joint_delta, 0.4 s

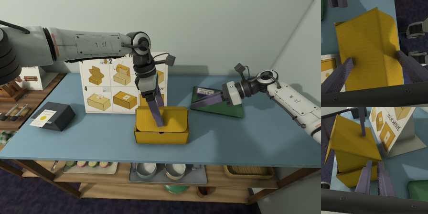R joints 57 34 -52 58 -66 74 -59, 590 -123 130, 6 84 -54, 92 -25 -29, 14. L joints 100 15 -111 68 -57 71 -43, 521 24 146, -14 -26 -96, -99 -3 15, 109. Torso joints 390. Base. Head 3 46. Camera 150 4 560, 70 4 -72, 5 -100 0

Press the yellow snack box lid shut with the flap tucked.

R600379385452308410549487 L499499500498501501499499 B500500500 E500500
